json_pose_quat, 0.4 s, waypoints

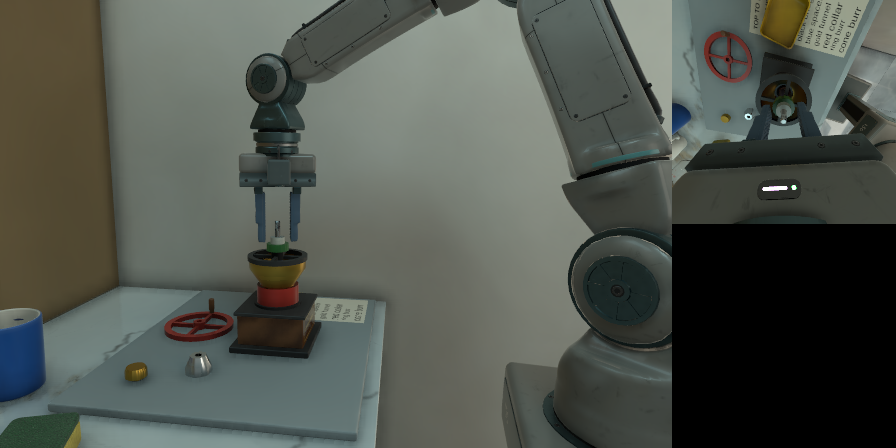R 510 -135 185, 0 0 -100, -91 -42 0, 37. Camera 258 504 316, 24 -96 -17, -97 -25 1
{"arm": {"position": [0.510, -0.135, 0.185], "rotation": [0.000, 0.842, -0.540, 0.001], "gripper": 0.037}}

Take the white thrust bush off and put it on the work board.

{"arm": {"rotation": [0.000, 0.842, -0.540, 0.002], "gripper": 0.000}}
